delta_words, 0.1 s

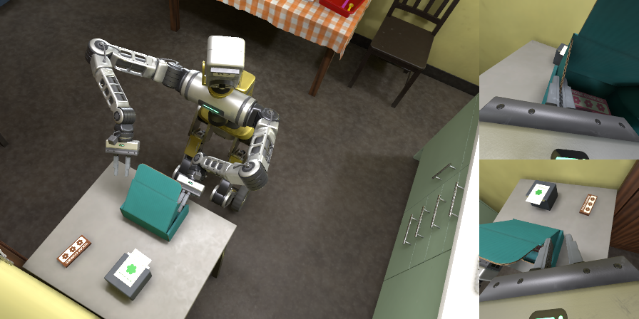R -300 1221 633, -5 67 -74, -100 -5 2, 26. L -89 1323 543, -39 24 -89, -92 -7 38, 2. Base. Camera 1435, 10 86 50, 99 -11 0

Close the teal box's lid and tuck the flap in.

R right 18 up 19 near 29 tipaway 2 ccw 10 L right 0 tipaway 0 open 2 B500500500
